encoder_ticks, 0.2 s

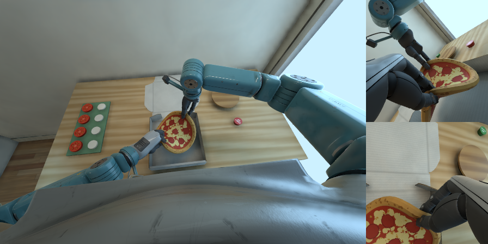R joints 67 23 -79 101 60 -96 117, 405 -48 932, -38 35 -85, 63 -57 -52, 0, tips 14 35 125, 22 48 125, 4 50 125. L joints 8 49 -62 140 -17 -43 47, 291 56 933, 33 -31 -89, -66 61 -45, 0, tips 15 -36 125, 21 -51 126, 4 -51 126. Torso joints 378. Base. Camera 109 -6 1415, 47 -5 -88, -11 -99 0
2805,2305,1144,3194,2728,955,3377,0,14,35,125,22,48,125,4,50,125,2141,2610,1341,3639,1859,1564,2585,0,15,-36,125,21,-51,126,4,-51,126,378,0,0,2048

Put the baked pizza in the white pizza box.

2781,2286,1115,3178,2682,977,3378,0,15,45,123,21,43,124,4,48,124,2081,2599,1354,3598,1789,1597,2614,0,16,-45,123,20,-45,124,4,-49,125,378,0,0,2048
